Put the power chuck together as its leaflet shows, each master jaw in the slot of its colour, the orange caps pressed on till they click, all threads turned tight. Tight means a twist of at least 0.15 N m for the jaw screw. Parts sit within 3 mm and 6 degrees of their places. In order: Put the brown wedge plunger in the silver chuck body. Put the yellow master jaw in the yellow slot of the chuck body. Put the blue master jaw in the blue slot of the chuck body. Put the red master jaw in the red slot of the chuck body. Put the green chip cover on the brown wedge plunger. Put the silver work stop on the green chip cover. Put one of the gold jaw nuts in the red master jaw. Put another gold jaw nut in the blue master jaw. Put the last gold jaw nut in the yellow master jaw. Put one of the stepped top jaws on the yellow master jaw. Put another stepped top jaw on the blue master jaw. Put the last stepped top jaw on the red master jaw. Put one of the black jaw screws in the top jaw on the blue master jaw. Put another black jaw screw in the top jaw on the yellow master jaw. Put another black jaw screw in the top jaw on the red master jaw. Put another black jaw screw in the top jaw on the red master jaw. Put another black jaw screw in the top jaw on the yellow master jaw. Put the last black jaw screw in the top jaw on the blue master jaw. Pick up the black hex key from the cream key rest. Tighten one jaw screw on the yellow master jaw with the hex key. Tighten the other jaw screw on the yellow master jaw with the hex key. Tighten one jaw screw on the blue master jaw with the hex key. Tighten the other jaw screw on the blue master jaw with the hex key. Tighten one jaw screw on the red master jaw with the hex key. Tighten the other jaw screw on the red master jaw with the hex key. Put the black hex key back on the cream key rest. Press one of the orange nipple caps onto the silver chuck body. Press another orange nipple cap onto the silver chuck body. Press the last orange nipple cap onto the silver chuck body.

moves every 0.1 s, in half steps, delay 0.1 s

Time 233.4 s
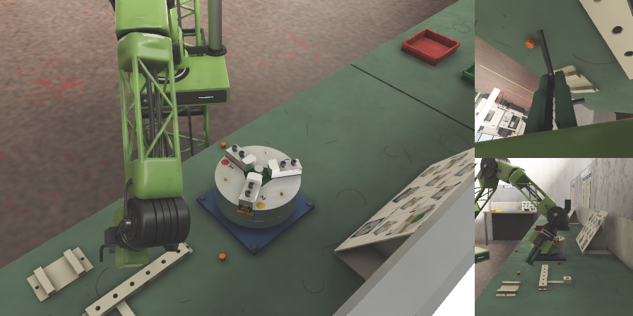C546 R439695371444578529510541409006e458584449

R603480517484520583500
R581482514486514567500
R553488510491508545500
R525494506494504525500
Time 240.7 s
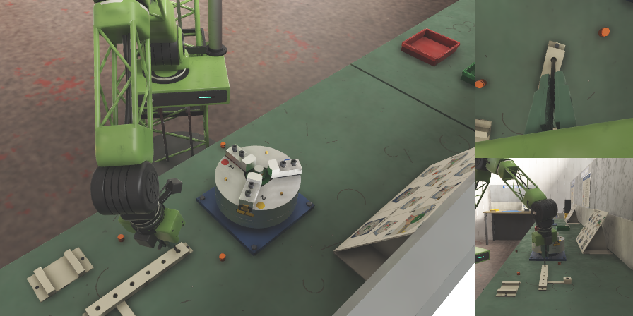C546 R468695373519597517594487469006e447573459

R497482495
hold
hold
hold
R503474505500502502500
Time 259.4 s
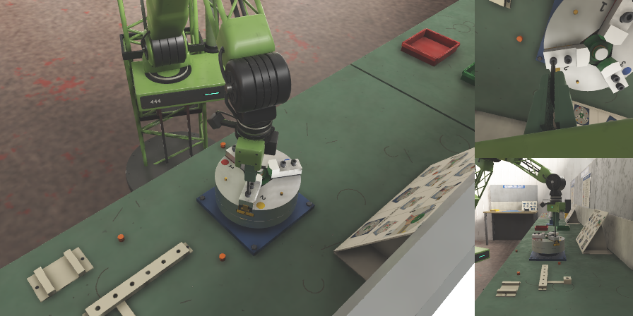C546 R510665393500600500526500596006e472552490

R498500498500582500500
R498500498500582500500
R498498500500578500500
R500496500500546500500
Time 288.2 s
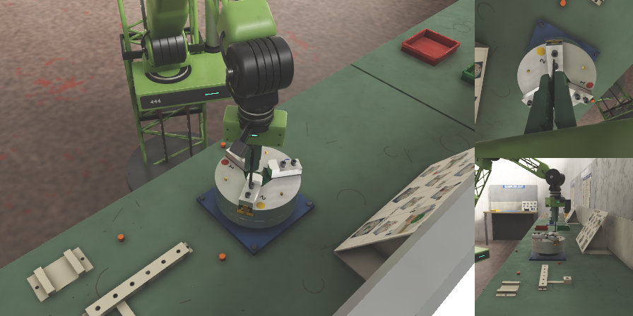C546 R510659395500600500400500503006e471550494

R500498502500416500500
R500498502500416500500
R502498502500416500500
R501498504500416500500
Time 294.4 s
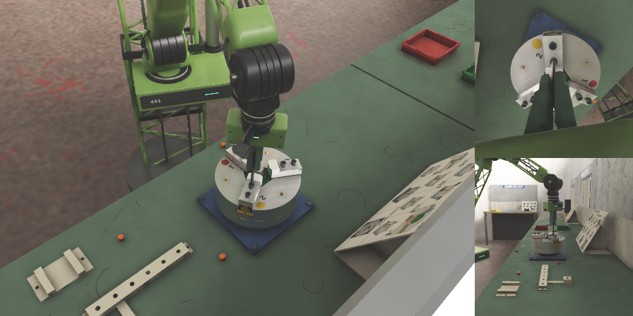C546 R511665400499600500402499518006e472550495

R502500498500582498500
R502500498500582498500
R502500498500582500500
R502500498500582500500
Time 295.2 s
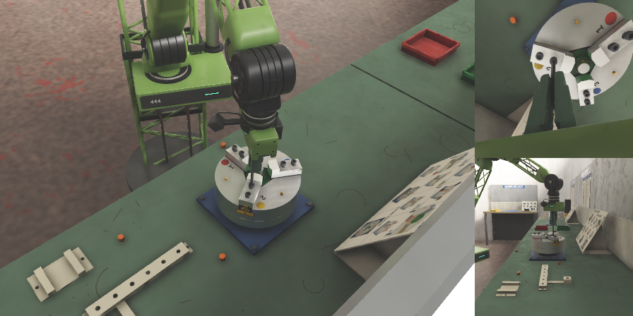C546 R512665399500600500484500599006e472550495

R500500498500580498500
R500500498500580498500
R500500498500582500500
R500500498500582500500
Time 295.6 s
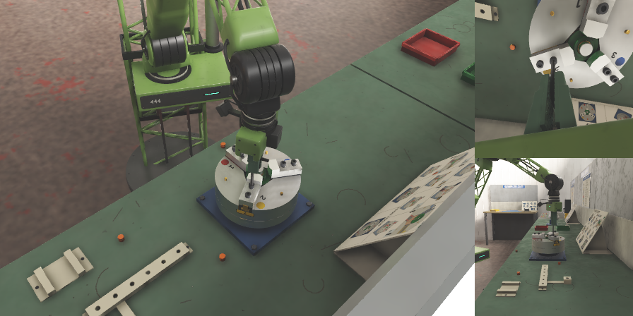C546 R512665398500600500543500590006e472550494

R498500498500582500500
R498498498500570500500
R500496500500532500500
R500490500498500500500
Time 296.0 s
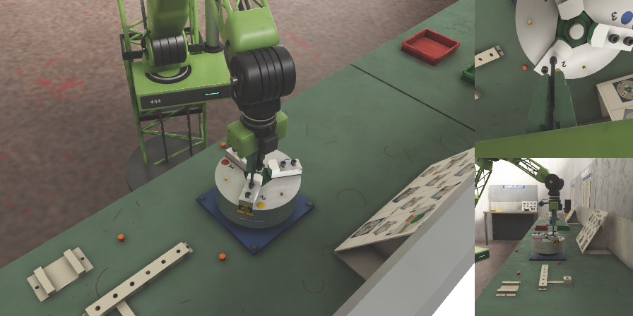C546 R511665398500600500583500556006e472551494

R500486500
R500486500500486500500
R502494500500458500500
R502498502500432500500
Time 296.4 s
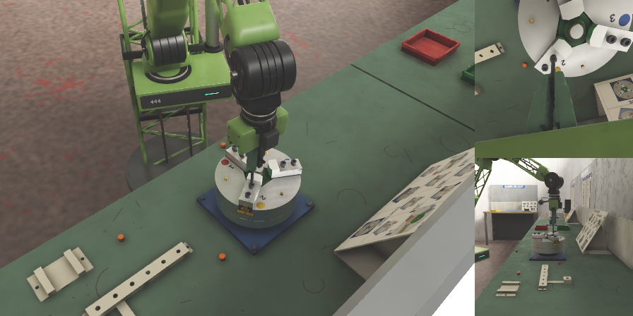C546 R511662398500600500577500564006e472550495

R502500502500420500500
R502500502500418500500
R502500502500420500500
R500498502500420500500
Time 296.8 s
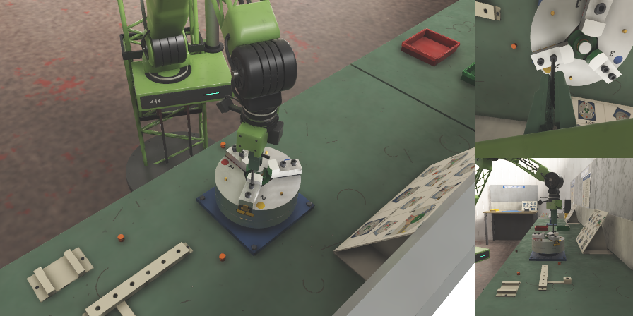C546 R512662399500600500528500596006e472550495

R500500502502418500500
R500500502502418500500
R500500502500420500500
R499500504500420500500
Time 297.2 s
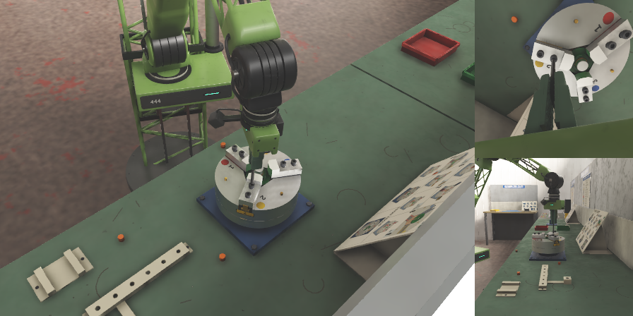C546 R512662399500600500469500595006e472550496

R499500504500418500500
R500500502500418500500
R498498502500418500500
R498500502500420500500
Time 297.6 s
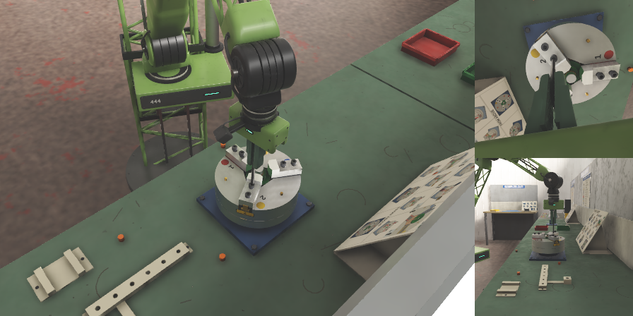C546 R512662400500600500420500560006e472549496

R498500502500420500500
R498500502500418500500
R498500500500418500500
R498500500500418500500
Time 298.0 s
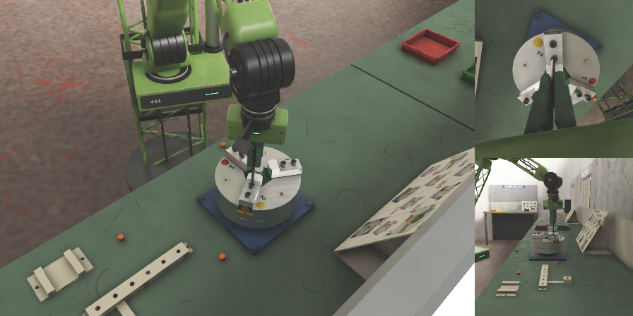C546 R511662400500600500400500504006e472549496

R498500500500418500500
R496500499500420500500
R496498499500420500500
R498498498500418500500
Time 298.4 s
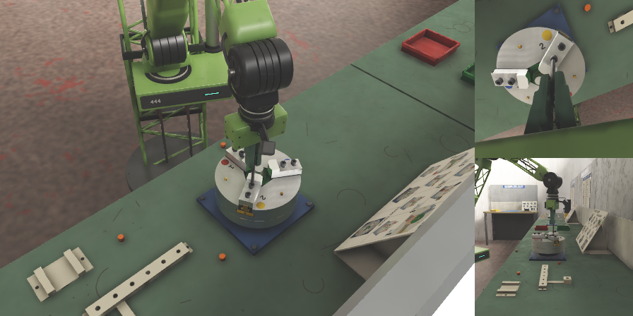C546 R511662400500600500415500447006e471549496

R500500498500418500500
R498502498500418500500
R498500500500420500500
R498500498500420500500
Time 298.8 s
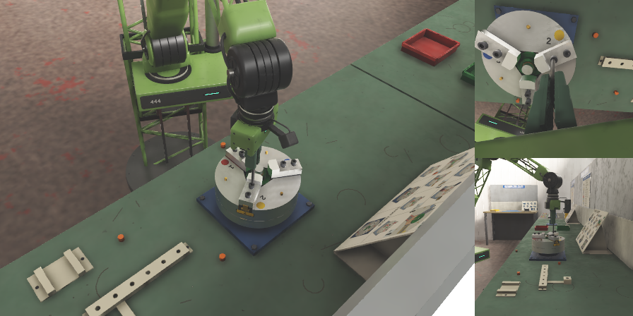C546 R510662399500600500461500408006e471549496

R500500498500418502500
R498500498500418502500
R500498498500418500500
R501500496500420500500
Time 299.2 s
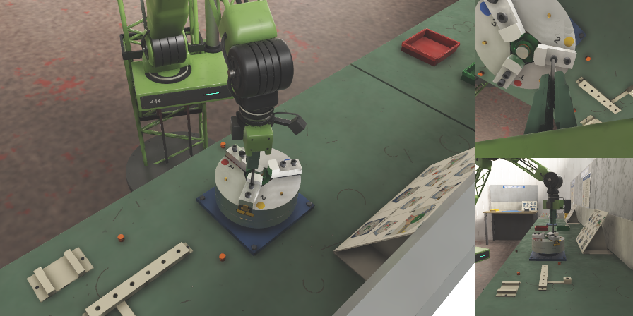C546 R510662399499600500521500402006e471549496

R500500498500420500500
R502500498500418500500
R500500498500418500500
R502500498500420500500
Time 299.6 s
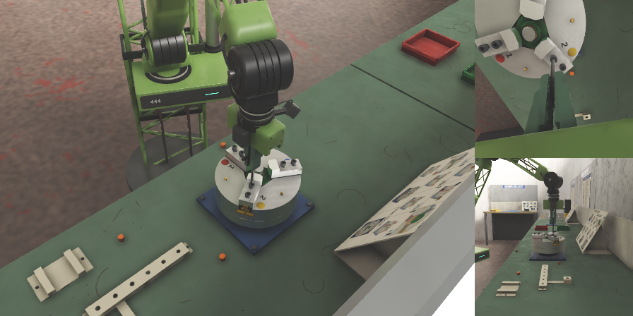C546 R510662398500600500573500432006e471549495

R502504498500444500500
R500510500500476500500
R500514500500494500500
R500512500
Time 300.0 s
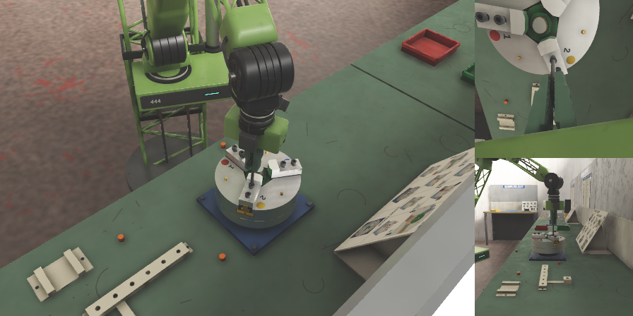C546 R510664398500600500591500459006e472550495

hold
R500504500
hold
hold
R500500502500534500500
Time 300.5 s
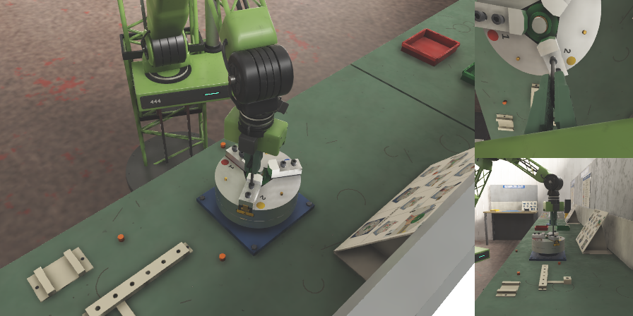C546 R510665398500600500591500459006e472550494

R500500502500568500500
R500500502500580498500
R500500502502580498500
R500500502500580498500
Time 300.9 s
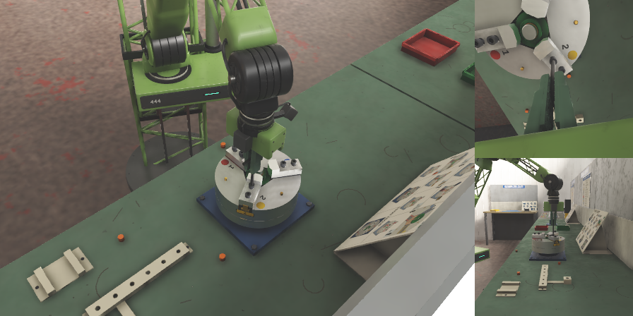C546 R510665398500600499569500427006e472550495

R499500504500580500500
R499500504500580500500
R502500502502580498500
R502500502502582498500
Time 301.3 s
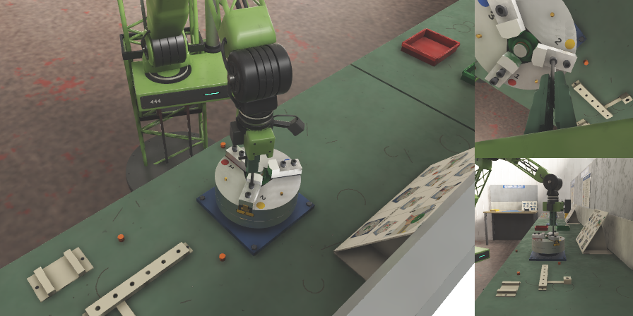C546 R510665399499600499516499401006e472550495

R502500502500582500500
R502500502500580500500
R502500502500580498500
R504500503500580498500
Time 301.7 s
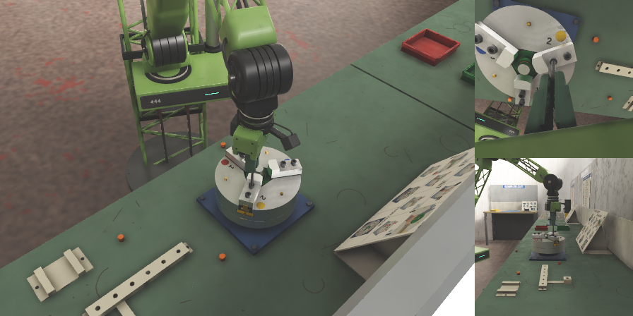C546 R510665399499600500457500410006e472550495

R504500503500580500500
R504500503500580500500
R504500501500582498500
R504500501500582498500
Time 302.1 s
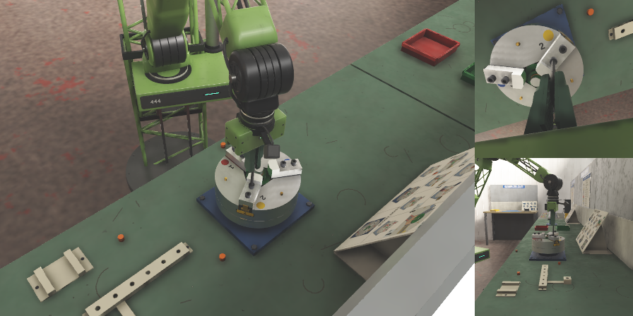C546 R511665400499600500414499450006e472550495

R504500501500580498500
R504500501498580500500
R504500501500580500500
R504500499500580498500
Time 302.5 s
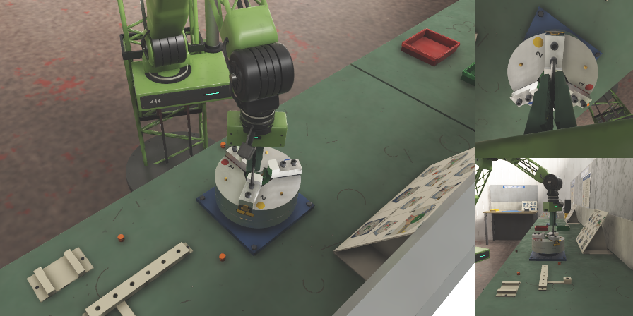C546 R511665400499600500400499508006e472550496

R502500498500580498500
R502500498500582498500
R502500498500582498500
R502500498500580498500
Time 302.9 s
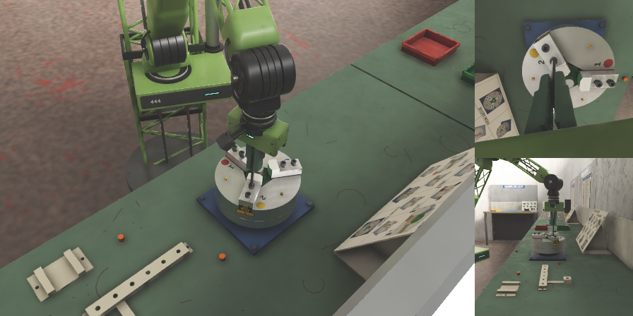C546 R512665399500600500422500563006e472550495

R502500498500580500500
R502500498500580500500
R502500498498580500500
R500500498500582498500
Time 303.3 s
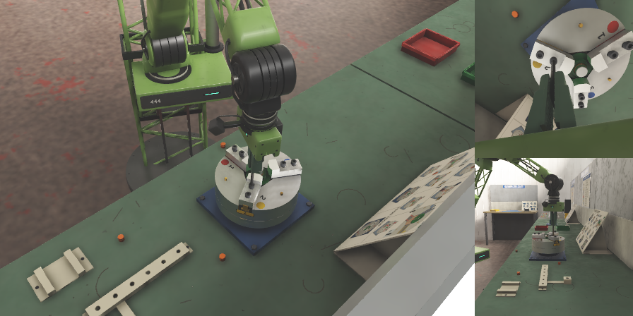C546 R512665399500600500471500596006e473550495

R500500498500582498500
R501500496500580500500
R500500498500580500500
R498500498500580500500
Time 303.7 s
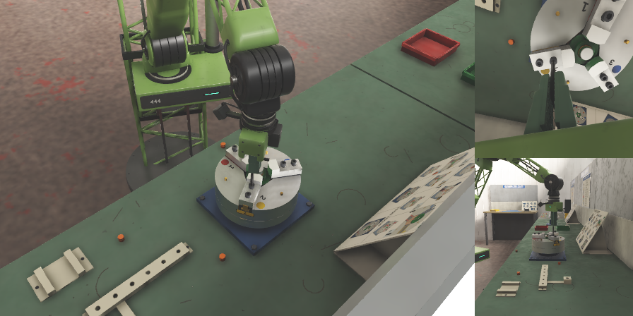C546 R512665399500600500531500595006e473550494

R498500498498580500500
R498500498500578500500
R500496500500548500500
R500494500500508500500
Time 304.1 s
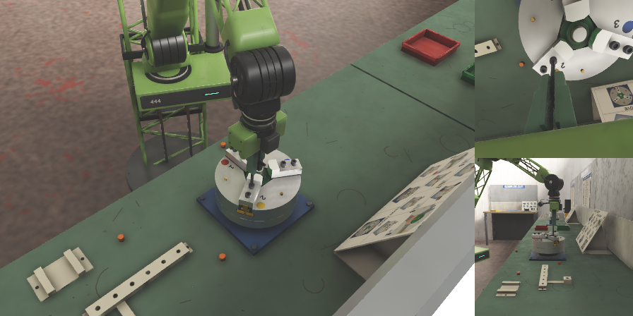C546 R511665398500600500579500562006e472550494

R500488500500492500500
R500486500500492500500
R502490500500472500500
R502496502500442500500
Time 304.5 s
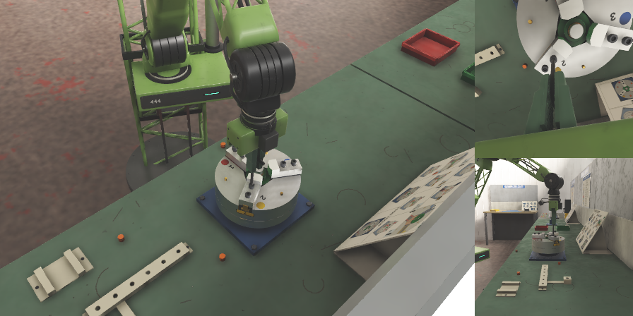C546 R511663398500600500580500560006e472550495

R502500502500424500500
R502500502500418500500
R502498502500418500500
R500500502500420500500
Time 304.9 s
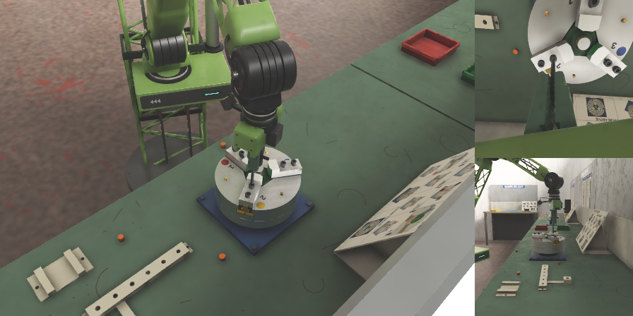C546 R512662398500600500541500591006e472550495

R500500502500420500500
R500500502500418500500
R500500502500418500500
R500500502500418500500
